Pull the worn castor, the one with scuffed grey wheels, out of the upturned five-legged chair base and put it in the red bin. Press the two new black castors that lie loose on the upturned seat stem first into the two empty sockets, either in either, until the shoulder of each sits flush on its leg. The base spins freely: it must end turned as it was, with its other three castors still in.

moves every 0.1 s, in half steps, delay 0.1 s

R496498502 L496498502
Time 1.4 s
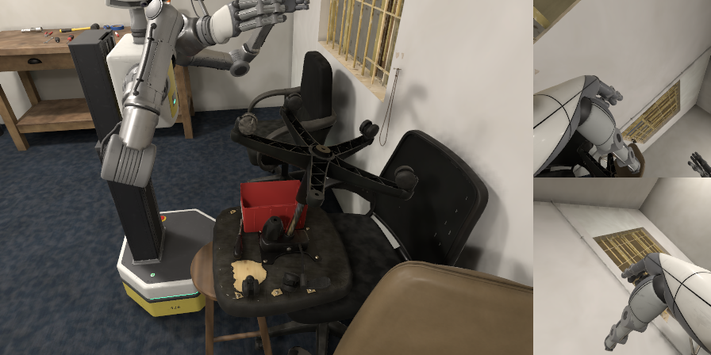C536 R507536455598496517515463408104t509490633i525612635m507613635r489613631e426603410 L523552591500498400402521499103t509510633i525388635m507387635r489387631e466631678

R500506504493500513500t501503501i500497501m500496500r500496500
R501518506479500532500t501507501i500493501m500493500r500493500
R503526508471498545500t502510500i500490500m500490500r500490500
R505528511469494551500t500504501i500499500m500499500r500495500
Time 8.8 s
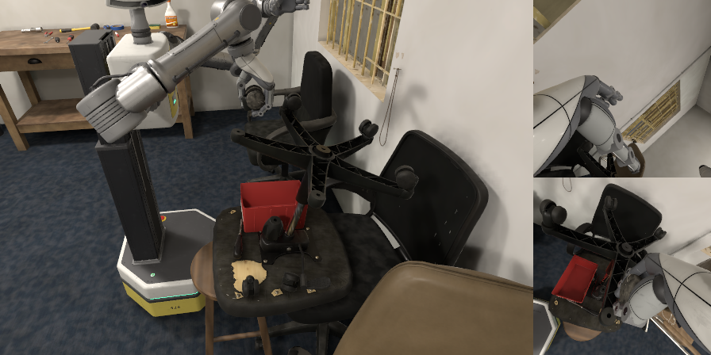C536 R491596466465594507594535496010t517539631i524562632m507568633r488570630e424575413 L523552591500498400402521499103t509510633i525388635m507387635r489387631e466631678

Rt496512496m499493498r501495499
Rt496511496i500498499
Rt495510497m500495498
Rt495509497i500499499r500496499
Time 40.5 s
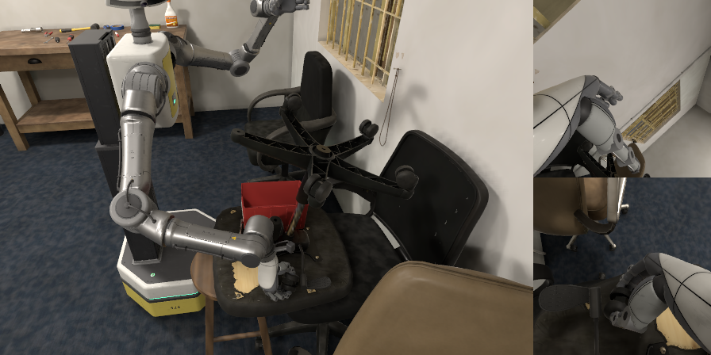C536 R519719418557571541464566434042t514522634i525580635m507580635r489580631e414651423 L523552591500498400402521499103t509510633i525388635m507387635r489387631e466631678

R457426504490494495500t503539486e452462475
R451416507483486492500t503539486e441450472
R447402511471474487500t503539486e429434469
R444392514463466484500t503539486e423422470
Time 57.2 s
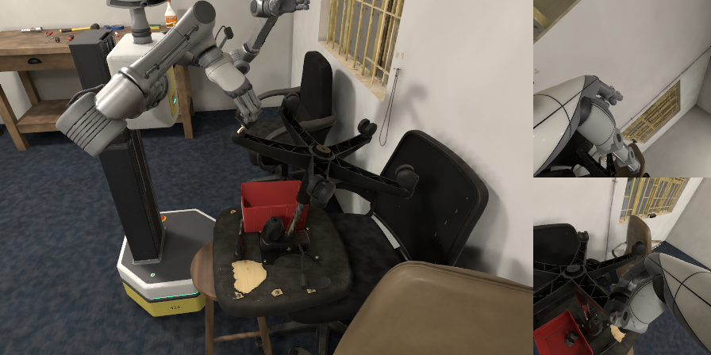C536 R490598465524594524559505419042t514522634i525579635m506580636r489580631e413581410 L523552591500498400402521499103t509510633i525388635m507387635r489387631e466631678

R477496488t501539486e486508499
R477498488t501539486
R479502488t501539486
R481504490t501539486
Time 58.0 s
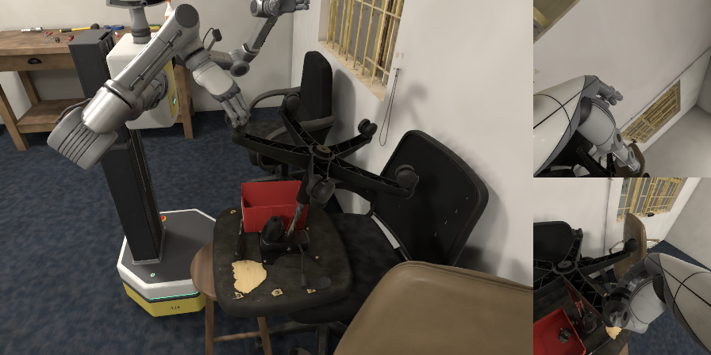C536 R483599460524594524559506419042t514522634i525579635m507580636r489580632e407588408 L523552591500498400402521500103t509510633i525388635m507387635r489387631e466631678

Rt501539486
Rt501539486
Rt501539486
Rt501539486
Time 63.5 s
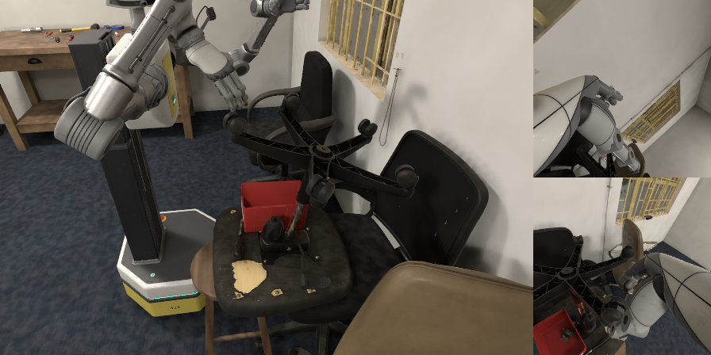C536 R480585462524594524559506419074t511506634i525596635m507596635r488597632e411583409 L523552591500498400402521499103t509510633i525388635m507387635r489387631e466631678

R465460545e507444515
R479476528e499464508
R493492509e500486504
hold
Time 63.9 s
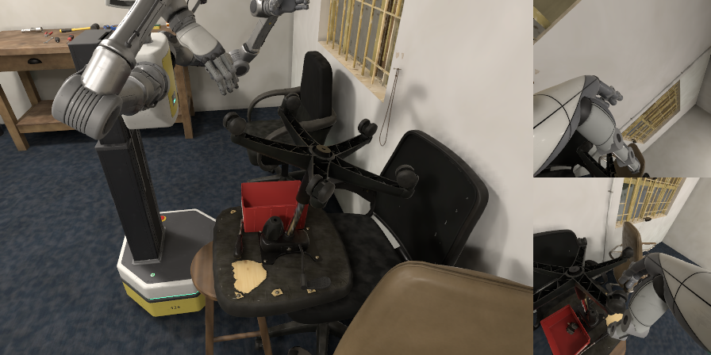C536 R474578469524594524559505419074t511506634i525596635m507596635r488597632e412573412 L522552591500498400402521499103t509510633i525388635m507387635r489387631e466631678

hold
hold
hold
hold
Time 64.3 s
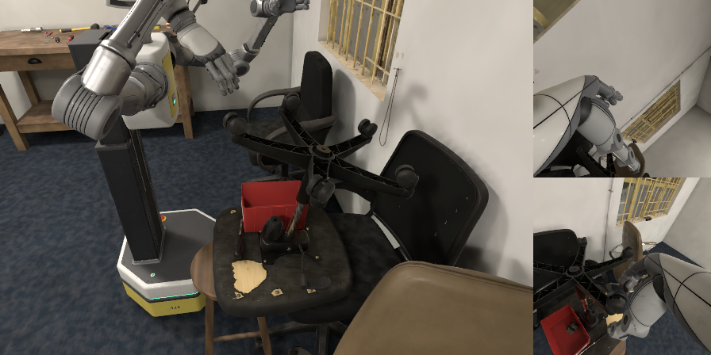C536 R475579469524594524559506419074t511506634i525596635m507596635r488597632e412573412 L523552591500498400402521499103t509510633i525388635m507387635r489387631e466631678

hold
hold
hold
hold
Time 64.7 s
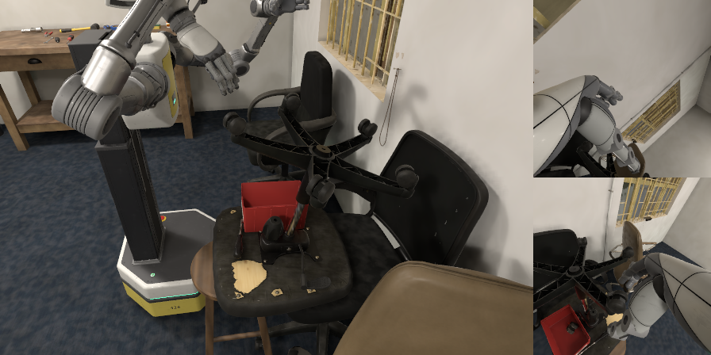C536 R475579469524594524559506419074t511506634i525596635m507596635r488597632e412573412 L523552591500498400402521499103t509510633i525388635m507387635r489387631e466631678

hold
hold
hold
hold
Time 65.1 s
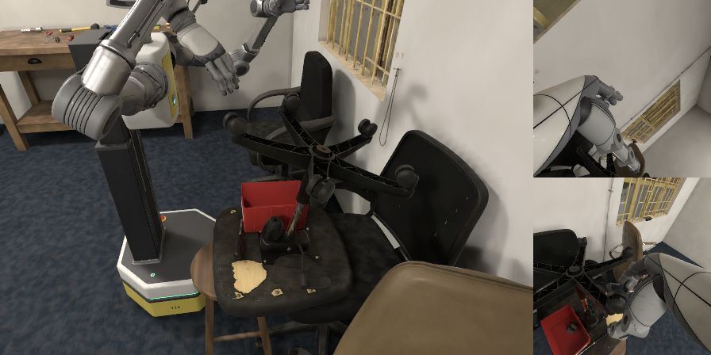C536 R475579469524594524559506419074t511506634i525596635m507596635r488597632e412573412 L523552591500498400402521499103t509510633i525388635m507387635r489387631e466631678

done
